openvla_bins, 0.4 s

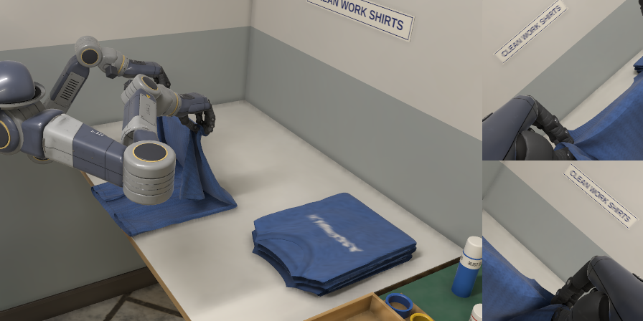R -106 -85 1477, 24 67 70, 67 -63 38, 0, tips 15 38 124, 21 53 126, 5 51 127, -12 47 122, -28 49 109. L -224 -176 1627, 33 75 57, -88 47 -11, 0, tips 16 -38 124, 20 -52 126, 7 -52 126, -13 -47 122, -28 -49 109. Base. Camera 1692, 7 -88 -47

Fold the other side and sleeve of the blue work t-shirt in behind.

128 128 128 128 128 128 0 128 128 128 128 128 128 128 128 128 128 128 128 128 128 128 128 128 128 128 128 128 0 128 128 128 128 128 128 128 128 128 128 128 128 128 128 128 128 128 128
